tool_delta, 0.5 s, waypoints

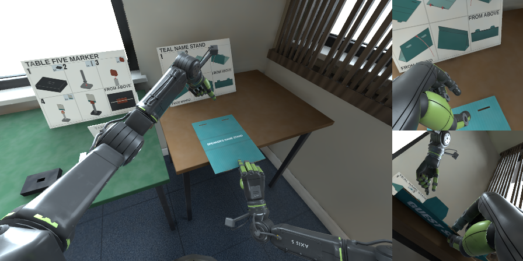R 170 533 359, -10 20 98, -8 -98 19, 0, tips 15 37 125, 17 54 126, 7 43 74, -10 40 66, -22 39 59. L 64 379 600, 59 81 3, 32 -20 -93, 17, tips 15 -24 124, 15 -69 125, 7 -44 74, -10 -40 66, -21 -39 60. Base. Camera 536, 0 70 71, 100 0 0

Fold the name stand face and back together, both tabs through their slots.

R500500500t503529486i506469484m500500497r500500497l501500498 L500500500500500500499t500500500i500500500r500500500l501500499 B500500500
